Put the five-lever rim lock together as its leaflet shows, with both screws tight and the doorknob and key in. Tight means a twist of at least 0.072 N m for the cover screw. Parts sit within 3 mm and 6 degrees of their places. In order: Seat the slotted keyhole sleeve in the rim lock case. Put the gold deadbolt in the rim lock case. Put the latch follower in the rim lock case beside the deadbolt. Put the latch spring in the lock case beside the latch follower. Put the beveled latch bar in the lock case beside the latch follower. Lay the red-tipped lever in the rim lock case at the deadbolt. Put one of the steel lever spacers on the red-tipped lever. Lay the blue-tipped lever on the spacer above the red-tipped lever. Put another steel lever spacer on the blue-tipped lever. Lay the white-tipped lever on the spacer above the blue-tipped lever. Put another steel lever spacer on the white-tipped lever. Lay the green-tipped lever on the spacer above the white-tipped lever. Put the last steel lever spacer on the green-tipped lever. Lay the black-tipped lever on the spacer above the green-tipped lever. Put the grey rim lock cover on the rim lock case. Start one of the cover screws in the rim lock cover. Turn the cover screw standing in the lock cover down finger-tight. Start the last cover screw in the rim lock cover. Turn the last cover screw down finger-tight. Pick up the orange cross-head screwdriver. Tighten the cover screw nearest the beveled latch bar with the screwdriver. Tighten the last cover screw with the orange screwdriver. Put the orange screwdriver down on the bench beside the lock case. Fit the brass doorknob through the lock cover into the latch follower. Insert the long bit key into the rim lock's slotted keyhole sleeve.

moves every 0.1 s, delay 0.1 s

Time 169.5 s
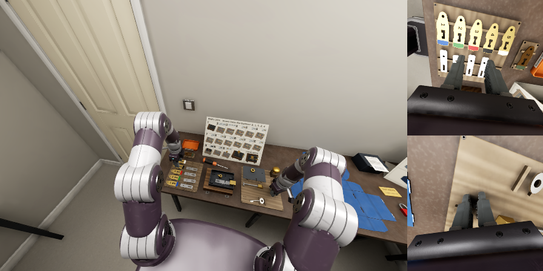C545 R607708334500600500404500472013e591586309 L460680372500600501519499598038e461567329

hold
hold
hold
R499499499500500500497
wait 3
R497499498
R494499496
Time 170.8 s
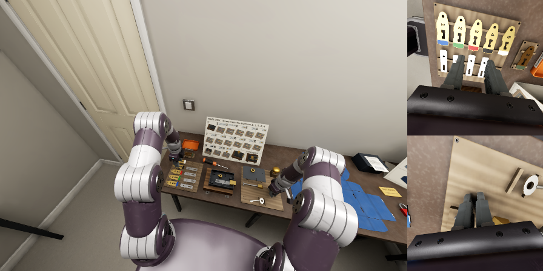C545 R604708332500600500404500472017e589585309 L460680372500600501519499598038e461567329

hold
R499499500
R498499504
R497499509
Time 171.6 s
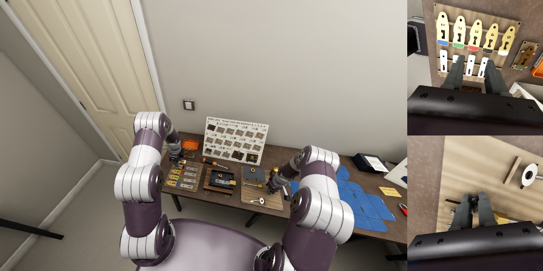C545 R603708337500600500404500472017e587586311 L460680371500600501519499598038e461567329

hold
hold
R500499500500500500483
hold
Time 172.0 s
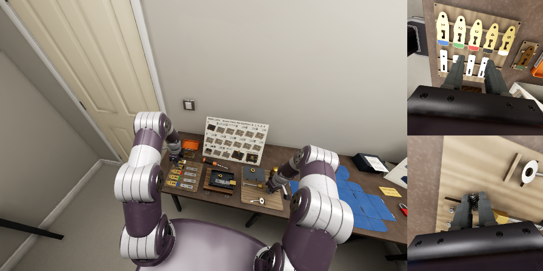C545 R602708337500600500404500472009e587586311 L460680372500600501519499598038e461567329

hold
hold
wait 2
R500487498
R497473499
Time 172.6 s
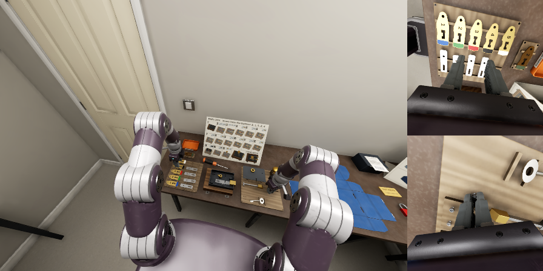C545 R602707337500600500404500472009e587585310 L460680371500600501519499598038e461567329

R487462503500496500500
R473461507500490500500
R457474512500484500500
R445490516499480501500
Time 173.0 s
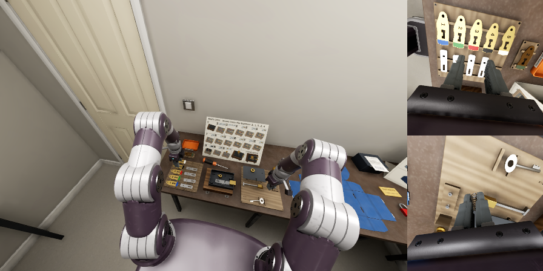C545 R595693340501600501407501463010e578573309 L460680372500600501519499598038e461567329

R440498519499478501500
R439499519500477501500
R439499519500477501500
R439499518500477501500
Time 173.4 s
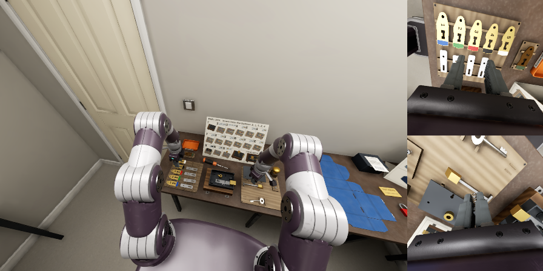C545 R570692348501600499424500435009e561573313 L460680371500600500519500598038e461567329

R439500518500477501500
R439500518501477501500
R439499518501477501500
R440499518500478501500
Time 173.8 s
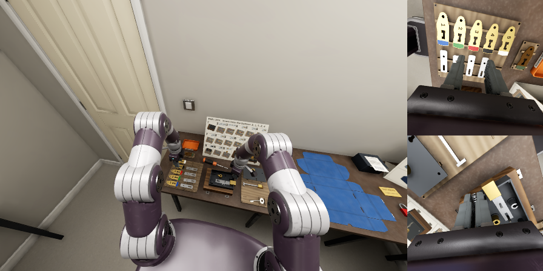C545 R545692356501600499450500413009e545577316 L461680371500600501519499598038e461567329

R444499517500479501500
R452500514500481501500
R467503510501487501500
R482505505501493501500
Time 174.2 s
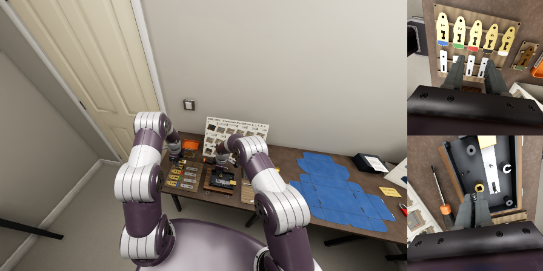C545 R523692363501600499477499403009e534583317 L461680371500600501519499598038e462566329

R493504501
hold
hold
hold
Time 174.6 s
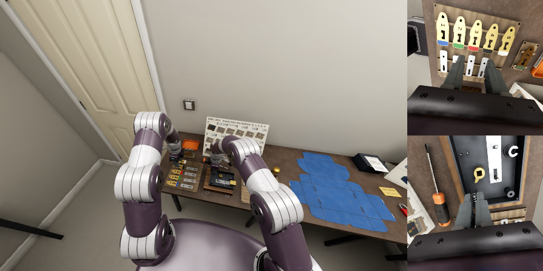C545 R520693364501600499480500402009e533584318 L461680371500600501519499598038e461567329

R502501499
R502504499
R502508499
R501511499
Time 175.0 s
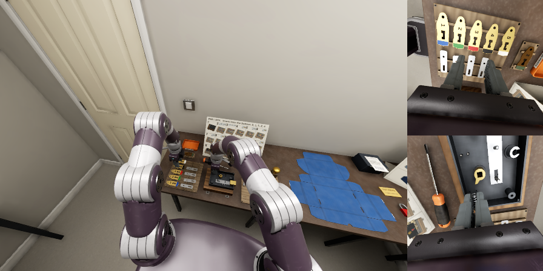C545 R520696364501600499480499402009e533586318 L461680371500600501519499598038e461567329

R500511499
R500509499
R500505499
hold
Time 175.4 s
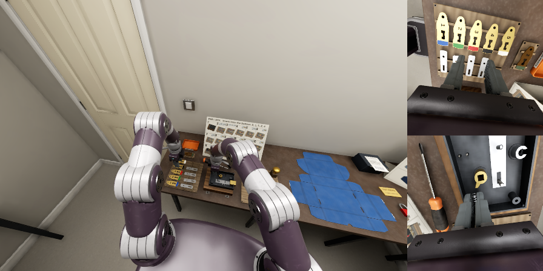C545 R520700364501600499480500402009e533589319 L461680371500600501519499598038e461567329

hold
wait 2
R500499498500500500515
R500499498500500500504
R501499504501500500500
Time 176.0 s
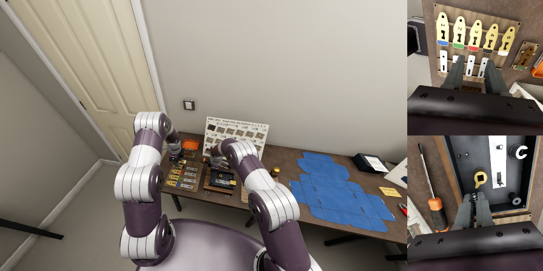C545 R520700363501600499480499402024e532589320 L461680372500600501519499598038e462567330

hold
hold
hold
hold
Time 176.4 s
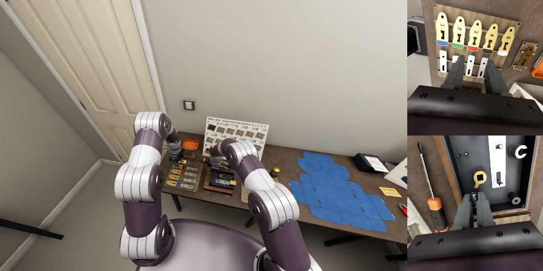C545 R520700364501600499480499402013e532589319 L461680372500600500519500598038e462567329

hold
hold
R502486499
R506474498
